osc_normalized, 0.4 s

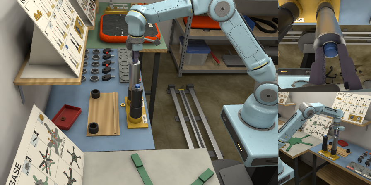R 620 -180 260, -1 2 -100, 21 -98 -2, 18. Camera 740 858 848, -11 -80 -59, -99 10 6

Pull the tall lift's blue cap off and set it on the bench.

[-0.002, 0.005, 0.078, 0.000, 0.000, -0.001, 1.00]
